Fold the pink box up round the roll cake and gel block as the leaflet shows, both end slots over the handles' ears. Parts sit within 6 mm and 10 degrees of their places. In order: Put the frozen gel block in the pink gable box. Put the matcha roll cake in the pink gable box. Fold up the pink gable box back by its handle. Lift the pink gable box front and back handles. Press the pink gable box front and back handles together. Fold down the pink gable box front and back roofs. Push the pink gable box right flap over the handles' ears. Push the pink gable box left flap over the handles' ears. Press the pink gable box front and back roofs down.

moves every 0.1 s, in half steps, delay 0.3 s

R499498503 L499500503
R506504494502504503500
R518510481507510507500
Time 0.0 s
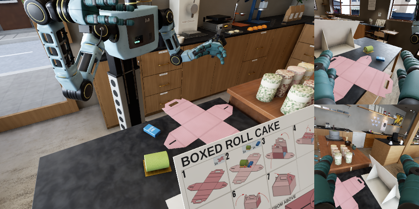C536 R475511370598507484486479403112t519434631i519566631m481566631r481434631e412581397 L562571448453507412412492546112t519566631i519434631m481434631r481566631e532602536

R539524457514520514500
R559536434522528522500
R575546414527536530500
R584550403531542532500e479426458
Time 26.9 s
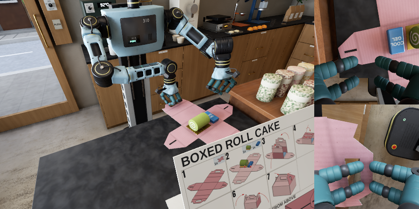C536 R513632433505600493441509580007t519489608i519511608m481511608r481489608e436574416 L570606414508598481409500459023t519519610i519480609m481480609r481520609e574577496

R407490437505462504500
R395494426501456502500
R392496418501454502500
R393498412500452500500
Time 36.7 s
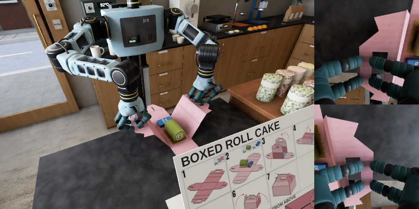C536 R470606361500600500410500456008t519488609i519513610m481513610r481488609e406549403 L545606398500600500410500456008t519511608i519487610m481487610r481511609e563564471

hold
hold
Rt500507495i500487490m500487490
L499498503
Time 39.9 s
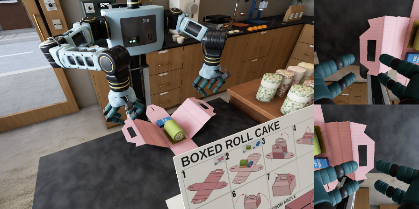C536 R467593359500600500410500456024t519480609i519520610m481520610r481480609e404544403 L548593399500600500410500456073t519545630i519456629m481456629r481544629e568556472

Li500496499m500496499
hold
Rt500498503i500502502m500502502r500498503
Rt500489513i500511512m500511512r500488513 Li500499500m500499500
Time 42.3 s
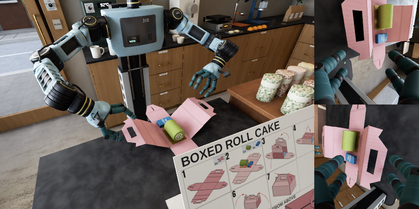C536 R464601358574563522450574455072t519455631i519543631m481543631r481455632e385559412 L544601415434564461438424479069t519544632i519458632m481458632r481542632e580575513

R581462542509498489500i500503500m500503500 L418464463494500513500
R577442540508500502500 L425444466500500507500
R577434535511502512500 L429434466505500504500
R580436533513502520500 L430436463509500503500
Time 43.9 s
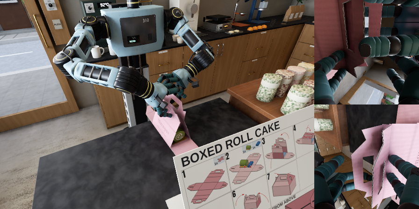C536 R511591378565568533439573470075t519454631i519546631m481546631r481455631e412555404 L500589392422550461456413478075t519546632i519454631m481454631r481546631e564580485

R516512509474500551500
R513510508477502544500
R509508506480502535500
R505504504487500523500
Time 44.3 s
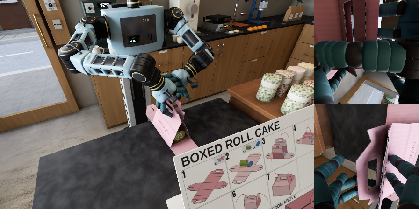C536 R514594380542588522421548461075t519454631i519546631m481546631r481455631e421548402 L500589392422550461456413478075t519546632i519455631m481454631r481546631e563580485

hold
hold
R499498503498500501500
hold
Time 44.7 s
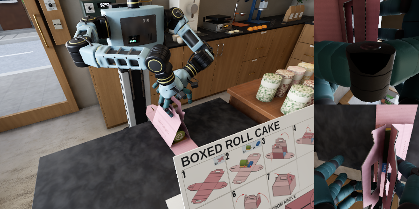C536 R515595380531594516416535458075t519454631i519546631m481546631r481455631e427544403 L500589392422550461456413478075t519546632i519455631m481454631r481546631e563580485

hold
hold
R497502502497500507500t500512500i500488500m500488500r500511500
R494506502493500514500
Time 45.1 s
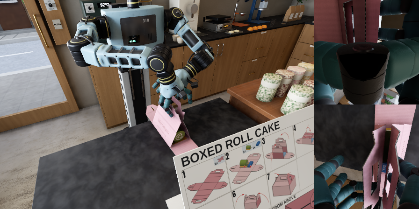C536 R515595380530594515416534458075t519454631i519546631m481546631r481455631e428544403 L500589392422550461456413478075t519546632i519455631m481454631r481546631e563580485

R493508500491500518500t500512500i500488500m500488500r500511500
R494506499490500521500t500512500i500502500m500502500r500511500
R493506500490500521500t500512500r500512500
R494504499489500519500t500512500m500505500r500513500
R493504500489500519500t500512500r500513500
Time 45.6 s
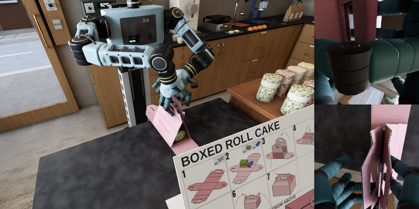C536 R514596380524596512414526457052t519467631i519535631m481535631r481466632e431542403 L500589392422550461456413478075t519546632i519455631m481454631r481546631e563580485

R493502500491500518500t500501500i500496500m500496500r500504499
R492502498492500517500t500507497i500481498m500481498r500513495
R492500498491500516500t500514493i500468493m500468493r500523489
R492500498492500513500t500520491i500464489m500464489r500529485
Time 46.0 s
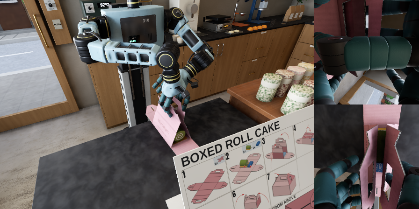C536 R513597379513599506411514456042t519482631i519540631m481540631r481480632e435541404 L500589392422550461456413478075t519546632i519455631m481454631r481546631e563580485

R493500500493500512500t500514494i500475491m500475491r500520489
R490500499495500511500t500512496i500483493m500481492r500516493
R490498499496500508500t500508499i500492498m500487495r500510497
R489498498t500507499
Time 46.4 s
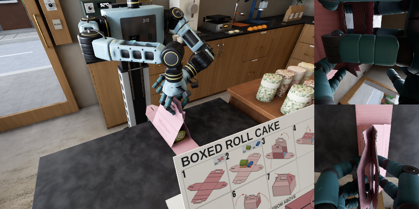C536 R512597379505600502411505455000t519496625i519511626m481514627r481500623e438539405 L500589392422550461456413478075t519546632i519455631m481454631r481546631e564580485

R489498498t500504499i500494497m500490496r500506497
R488500496t500500501i500498499m500495498r500502499
R489500498t500497502i500502501m500499500r500498502
R490500499t500496502i500505502m500503501r500495503
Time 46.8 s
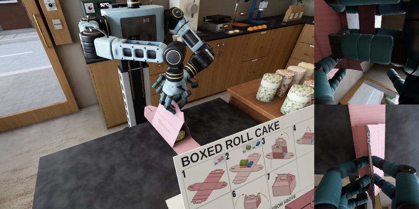C536 R511597378501600500411500455000t519498626i519512627m481515628r481501625e438539406 L500589392422550461456413478075t519546632i519455631m481454631r481546631e563580485

R493500500t500496501i500507502m500505501r500494503
Rt500500502i500504502m500503502r500497503
Rt500494501i500503501m500502501r500493502
Rt500495501i500501501r500495502
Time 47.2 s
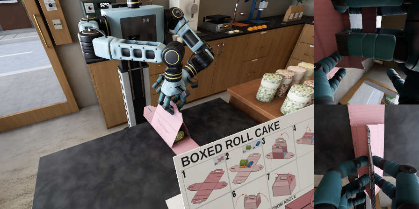C536 R509597378500600500411500455005t519495628i519515629m481516629r481497627e437539405 L500589392422550461456413478075t519546632i519455631m481454631r481546631e563580485

Rm500501500r500495501
Rt500499500i500499500m500499500r500499500
Rt500503499i500494499m500494499r500505498
Rt500506498i500490497m500489497r500510496
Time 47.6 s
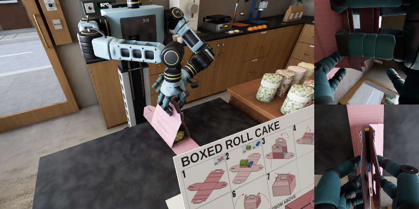C536 R509597377500600500411500455014t519489630i519519630m481519630r481491630e437539405 L500589392422550461456413478075t519546632i519455631m481454631r481546631e563580485

R497500502t500512497r500513495
Rt500509498i500496498m500495498r500509497
Rt500503500i500502500m500501500r500503500
Rt500499501i500504501m500503500r500499501
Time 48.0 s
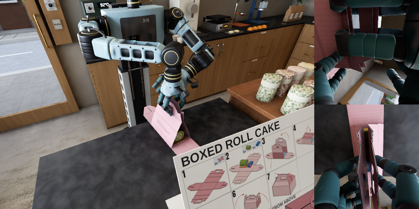C536 R509597377500600500411500455004t519492629i519513629m481514629r481495628e437539405 L500589392422550461456413478075t519546632i519455631m481454631r481546631e563580485

Rt500498501i500505502m500504501r500497502
Rt500499501m500502501
Rt500492501i500503501m500502501r500492502
Ri500503501m500502501r500492502
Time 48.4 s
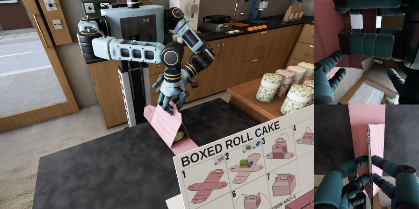C536 R509597377500600500411500455003t519496629i519515629m481516629r481497628e437539405 L500589392422550461456413478075t519546632i519455631m481454631r481546631e563580485

Rt500493501m500502501r500493501
hold
Rt500501499i500499499m500498499r500501499
Rt500504498i500494498m500494498r500505497
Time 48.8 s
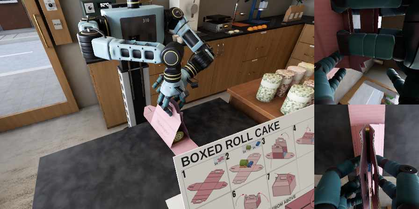C536 R509597377500600500411500455014t519489630i519518630m481519630r481490630e437539405 L500589392422550461456413478075t519546632i519455631m481454631r481546631e563580485

Rt500503499i500495499r500504499
Rt500498500i500498500m500497500r500498500
Rt500494501i500501501m500500501r500493502
Ri500502502m500501502r500492502
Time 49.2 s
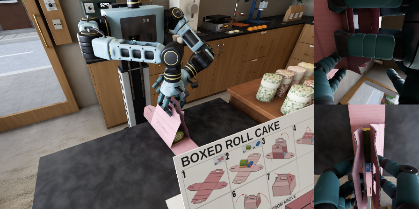C536 R509598377500600500411500455011t519489630i519516630m481517630r481490629e437539405 L500589392422550461456413478075t519546632i519455631m481454631r481546631e563580485

Rt500496501m500501501
Ri500501501
hold
hold
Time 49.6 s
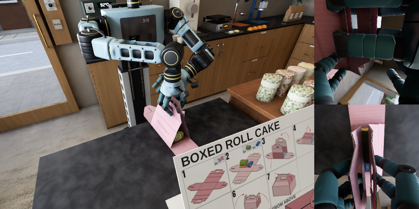C536 R509597377500600500411500455016t519484630i519516631m481517631r481485631e437539405 L500589392422550461456413478075t519546632i519455631m481454631r481546631e563580485

Rt500501500i500498500m500498500r500502500
Rt500505498i500492497m500492497r500508497
Rt500509496i500485494m500485494r500515494
Rt500511495i500483492m500482492r500517492
Rt500505498i500491496m500491496r500509496
Rt500502500i500497499m500495498r500505498
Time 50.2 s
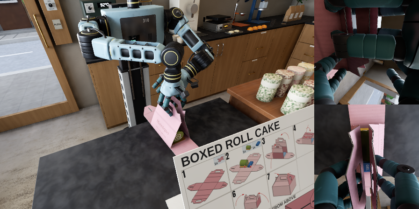C536 R509598377500600500411500455011t519486630i519513630m481514630r481487630e437539405 L500589392422550461456413478075t519546632i519455631m481454631r481546631e563580485

Rt500501501i500499500m500497499r500504499
Rt500500501i500500501m500498500r500503500
Ri500501501m500499500r500501500
Rt500498501i500502502m500501501r500499501
Ri500503501m500501501
Rt500504498i500494497m500493497r500507497
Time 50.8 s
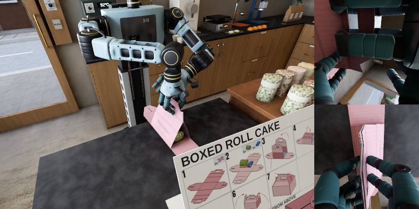C536 R509597377500600500411500455001t519490629i519507628m481509629r481492629e437539405 L500589392422550461456413478075t519546632i519455631m481454631r481546631e563580485

Rt500511494i500483490m500482490r500518490
Rt500516492i500477486m500476486r500524486
Rt500513493i500480488r500522486 L499498503
Rm500479487 L511500509
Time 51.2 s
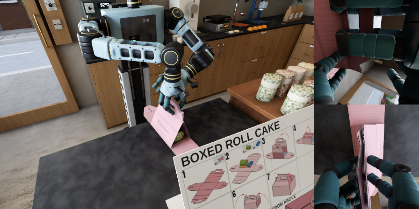C536 R509598377500600500411500455000t519491628i519505627m481507628r481493628e437539405 L500589392422550461456413478075t519546632i519455631m481454631r481546631e563580485

L528500517
L550498529501500497500
R498498501 L569494538502500496500
L572492539502500496500
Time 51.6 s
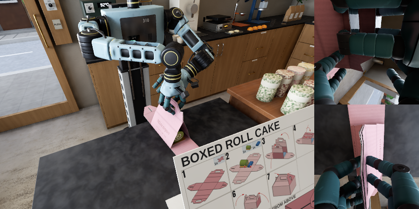C536 R509598377500600500411500455000t519492628i519505627m481507628r481494628e437539405 L502590393422550461456413478075t519546632i519455631m481454631r481546631e564580486

L563492533502500496500
L542494523502500496500
hold
hold
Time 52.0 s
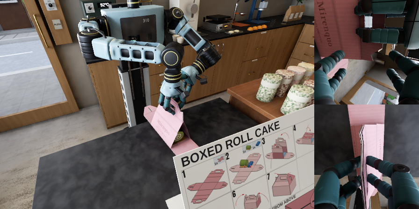C536 R509598377500600500411500455000t519492628i519505627m481507628r481494628e437539405 L513589399423551461454414477075t519546632i519455631m481454631r481546631e570579493

hold
hold
R498480504 L500502514493502490500t500493499i500509500m500509500r500491500
R498464504500502500500 L503506529485504481500t500489499i500513500m500513500r500487500
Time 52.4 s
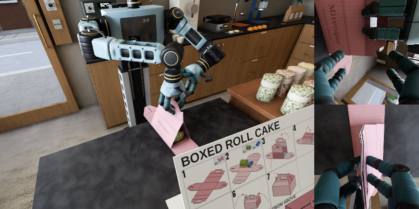C536 R509598377500600500411500455000t519492628i519505627m481507628r481494628e437539405 L515588400424553462453415476075t519546632i519455631m481454631r481546631e571578494

R497454502500510500500 L507514550472504466500t500489500i500512500m500513500r500488500
R495454503500520500500 L512518569462506453500t500488500i500512500m500512500r500488500
R495468503500534500500 L514524582453506445500t500488500i500512500m500512500r500488500
R495480503500544500500 L514524587450508440500t500488500i500512500m500512500r500488500
R494492502500552500500 L517526580449508438500t500488500i500512500m500512500r500488500
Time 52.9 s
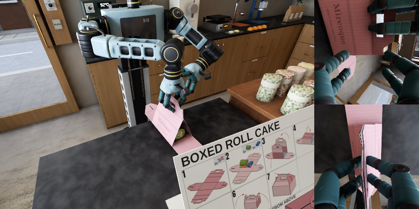C536 R509593377500600500409500458000t519492628i519505627m481507628r481494628e436536405 L517590404430558457443419485052t519535631i519466631m481466631r481534631e575577502

R494496502500556500500 L522526565449510438500t500494500i500505500m500506500r500494500
R493498500500558500500 L534528533449510438500t500494498i500510497m500509497r500490497
R493498500500558500500 L545530506448510436500t500496500i500505500m500504500r500496500
R493498500500558500500 L553542496446508437500t500494499i500509498m500508498r500492498
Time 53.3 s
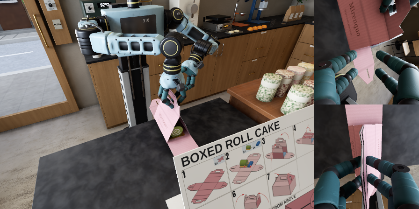C536 R508590377500600500402500481000t519492628i519505627m481507628r481494628e436535405 L520595417449564442419442507024t519520631i519480631m481479631r481521631e581573518

R494498502500554500500 L553554503448506441500t500488496i500517493m500518493r500482493
R494498502500544500500 L533566531456504455500t500499500i500502500m500502500r500498500
R495498503500532500500 L508570559467502472500t500504502i500495503m500495503r500505503e468518589
R495498503500522500500 L484572580476502485500i500491504m500492504r500508504e435544611
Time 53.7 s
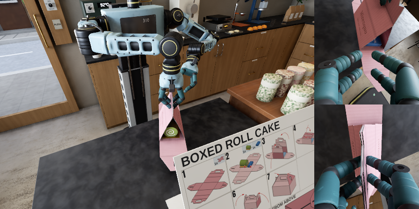C536 R507590377500600500401500513000t519492628i519505627m481507628r481494628e435535405 L528600418468559426405477523010t519514630i519488630m481487630r481513630e582571528

L468570596483502492500e399560633
L466566600488500496500e381552635
L471554589e395530613
L480538567497496499500e421512579
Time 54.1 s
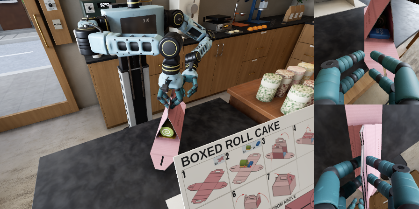C536 R507590377500600500405500531000t519492628i519505627m481507628r481494628e435535404 L530611427475548416404497528012t519515631i519487631m481486631r481514631e574576544

L487522538e454504543
Le477502520
Rt500512494i500482489m500478486r500522485
hold
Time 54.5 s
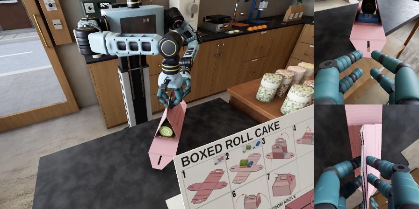C536 R507590377500600500405500532000t519492628i519505627m481507628r481494628e435535405 L525619440475545414404500527013t519515631i519485631m481485631r481514631e560579559

hold
hold
hold
hold
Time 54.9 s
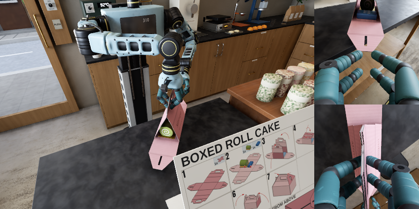C536 R507590377500600500405500532000t519492628i519505627m481507628r481494628e435535405 L525620441476545414404499527013t519515631i519485631m481485631r481514631e559579560

L496498501
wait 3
R498502501 L496504483
R498506501 L493508464e483542471
R498508501 L486510447e468560456
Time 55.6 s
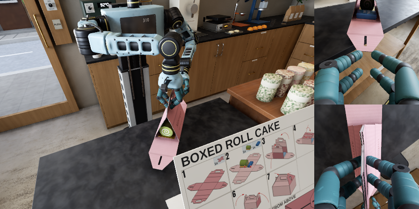C536 R507590377500600500405500532000t519492628i519505627m481507628r481494628e435535405 L525620441476545414404499527013t519515631i519485631m481485631r481514631e559579560

L482506437e459566450
L480502441e458560451
R497500502 L482498452e459550457
R497514502 L486496468e469532472
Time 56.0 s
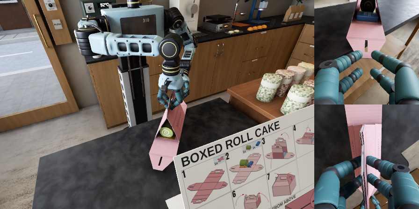C536 R507591377500600500405500532000t519492628i519505627m481507628r481494628e435536405 L523621434476545414404499526013t519515631i519485631m481485631r481514631e555587555

R498530501 L492494484e482518483
R500538500 L496484493e483512492
R503536501 L497472495e479512497
R503530501 L498462494e479512494
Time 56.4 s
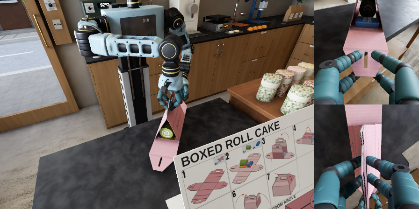C536 R507593377500600500405500532000t519492628i519505627m481507628r481494628e435537405 L521621427476545414404499527013t519515631i519485631m481485631r481514631e549593549

R503524501 L497460495497500499500e487510492
L497470495e496506493
R501516502
hold
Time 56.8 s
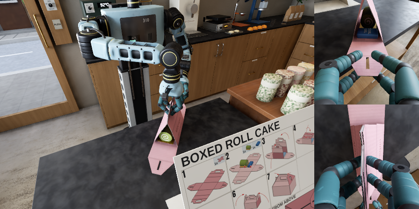C536 R508598377500600500405500532000t519492628i519505627m481507628r481494628e436539405 L521616426476545414404499527013t519515631i519485631m481485631r481515631e546595549

hold
hold
hold
hold
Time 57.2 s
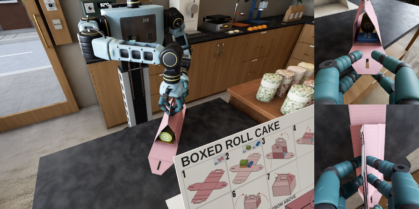C536 R508599377500600500405500532000t519492628i519505627m481506628r481493628e437539405 L521614425476544414404500527013t519515631i519485631m481485631r481515631e546595548

hold
hold
hold
hold
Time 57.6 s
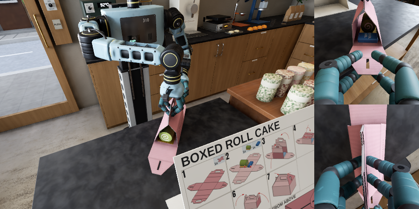C536 R508599377500600500405500532000t519492628i519505627m481506628r481493628e437540405 L521614426476544414404500527013t519515631i519485631m481485631r481515631e546595548

R495514503t500509497i500486493m500481489r500519489
R492522503t500505498i500492496m500487493r500514493 L497496499
R491528504t500502500i500496499m500491496r500510496 L495486489498500501500
R491532504500498500500t500500501i500499500m500494497r500507497 L491472475494500502500
